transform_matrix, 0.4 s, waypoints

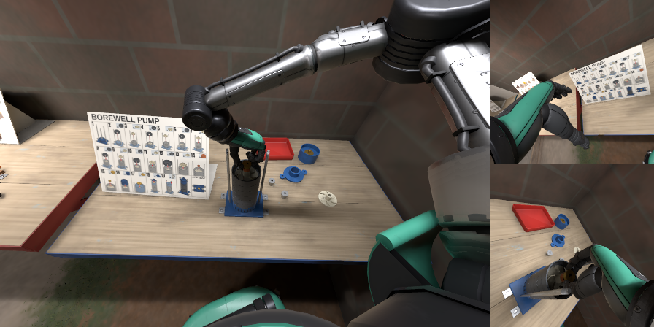R 431 -158 969, -8 -5 -100, 17 -99 4, 19, tips 16 28 124, 24 62 125, 6 62 125, -9 40 66, -21 39 59. L 426 247 1210, 0 0 -100, -100 0 0, 96, tips 15 12 123, 21 -106 124, 4 -106 125, -13 -107 122, -28 -104 102. Base. Head -20 40. Camera 129 -29 1307, 64 -26 -72, -34 -94 4
right matrix: 0.982 0.167 -0.084 0.431 0.163 -0.985 -0.050 -0.158 -0.092 0.035 -0.995 0.969; gripper: 0.019; thumb: 0.016 0.028 0.124; index: 0.024 0.062 0.125; middle: 0.006 0.062 0.125; ring: -0.009 0.040 0.066; little: -0.021 0.039 0.059
left matrix: 0.001 -1.000 0.003 0.426 -1.000 -0.001 0.003 0.247 -0.003 -0.003 -1.000 1.210; gripper: 0.096; thumb: 0.015 0.012 0.123; index: 0.021 -0.106 0.124; middle: 0.004 -0.106 0.125; ring: -0.013 -0.107 0.122; little: -0.028 -0.104 0.102
base: 0.000 0.000 0.000
head: -0.349 0.699

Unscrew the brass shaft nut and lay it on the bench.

right matrix: 0.529 0.848 -0.022 0.430 0.844 -0.529 -0.084 -0.158 -0.083 0.025 -0.996 0.968; gripper: 0.002; thumb: 0.018 0.056 0.113; index: 0.022 0.051 0.121; middle: 0.006 0.051 0.119; ring: -0.009 0.040 0.062; little: -0.020 0.039 0.056
left matrix: 0.001 -1.000 0.004 0.426 -1.000 -0.001 0.002 0.247 -0.002 -0.004 -1.000 1.210
